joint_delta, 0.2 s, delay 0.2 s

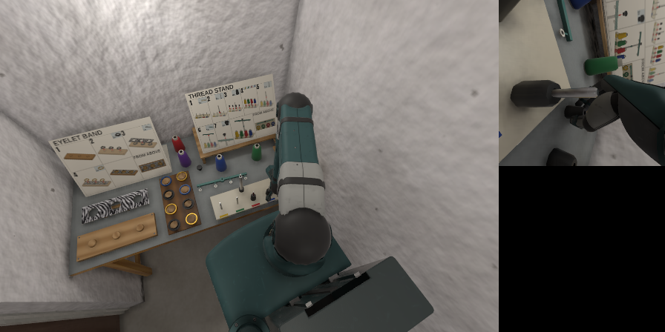R joints 30 84 112 -63 -45, 423 -224 28, 4 -51 -86, 100 8 0, 18, tips 15 30 125, 21 64 125, 4 62 125. Torso joints 865. Base. Camera 1 143 1021, 46 -23 -86, -44 -90 0

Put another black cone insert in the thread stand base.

R495482519499502485t501513497i500491497m501497499 B500500500
